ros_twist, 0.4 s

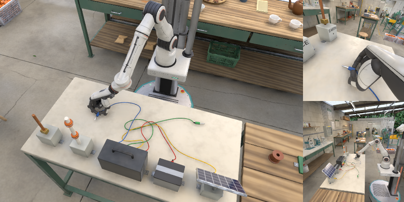R 662 -290 858, 42 -2 -91, -4 -100 0, 0, tips 25 50 154, 26 79 156, 10 62 93, -14 58 83, -31 58 75. Base. Camera 1320 202 1985, -60 -14 -79, -26 97 3

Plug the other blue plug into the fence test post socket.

twist: {linear: {x: 0.042, y: 0.009, z: 0.114}, angular: {x: 0.02, y: -0.26, z: -0.04}}
gripper: {position: 0.000}
thumb: {thumb_x: -0.001, thumb_y: -0.005, thumb_z: 0.004}
index: {index_x: 0.000, index_y: 0.004, index_z: 0.003}
middle: {middle_x: 0.000, middle_y: 0.004, middle_z: -0.006}
ring: {ring_x: -0.002, ring_y: 0.005, ring_z: -0.006}
little: {little_x: -0.002, little_y: 0.004, little_z: -0.007}
cmd_vel: {linear: {x: 0.000, y: 0.000}, angular: {z: 0.000}}
